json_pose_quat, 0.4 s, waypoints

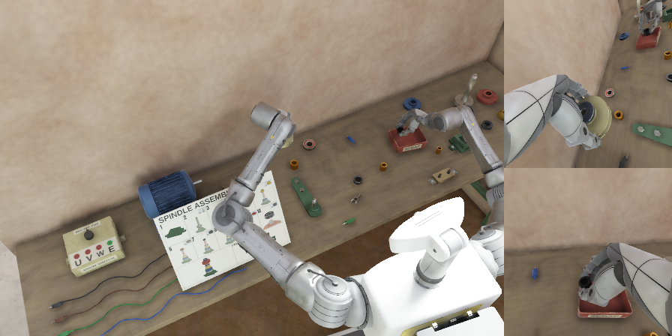R 745 -368 102, 16 44 -88, 93 -36 -1, 20, tips 15 31 134, 26 66 136, 7 67 135, -11 46 60. L 761 135 242, 0 0 -100, -77 64 0, 79, tips 11 -4 134, 25 -99 136, 7 -98 136, -11 -94 131. Camera -292 502 1518, 59 -14 -80, -29 -96 -5
{"right": {"position": [0.745, -0.368, 0.102], "rotation": [0.141, -0.800, -0.548, -0.199], "gripper": 0.020, "thumb": [0.015, 0.031, 0.134], "index": [0.026, 0.066, 0.136], "middle": [0.007, 0.067, 0.135], "ring": [-0.011, 0.046, 0.060]}, "left": {"position": [0.761, 0.135, 0.242], "rotation": [0.001, 0.423, -0.906, -0.001], "gripper": 0.079, "thumb": [0.011, -0.004, 0.134], "index": [0.025, -0.099, 0.136], "middle": [0.007, -0.098, 0.136], "ring": [-0.011, -0.094, 0.131]}}

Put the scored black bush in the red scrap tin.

{"right": {"position": [0.752, -0.387, 0.102], "rotation": [0.132, -0.806, -0.545, -0.192], "gripper": 0.005, "thumb": [0.013, 0.038, 0.132], "index": [0.026, 0.064, 0.135], "middle": [0.007, 0.062, 0.133]}, "left": {"position": [0.760, 0.135, 0.245], "gripper": 0.064, "thumb": [0.011, -0.040, 0.130], "index": [0.023, -0.078, 0.136], "middle": [0.007, -0.087, 0.135], "ring": [-0.009, -0.089, 0.131]}}
